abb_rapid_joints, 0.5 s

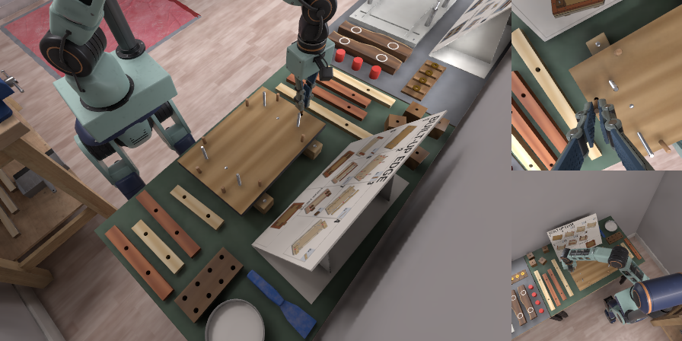R joints -42 37 7 89 -5 54 56, 405 394 112, -1 0 -100, -11 -99 0, 9. Torso joints 388. Base. Camera 751 -44 706, -40 29 -87, 66 75 -5
MoveAbsJ [-41.5,36.8,6.8,89.5,-4.7,54.2,56.3], vmax, fine, tool0;
g_MoveTo 8.6;
Set_torso [387.9];
Set_base [0.0,0.0,0.0];

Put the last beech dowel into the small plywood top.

MoveAbsJ [-41.7,36.9,6.5,90.1,-5.0,53.3,56.5], vmax, fine, tool0;
g_MoveTo 0.0;
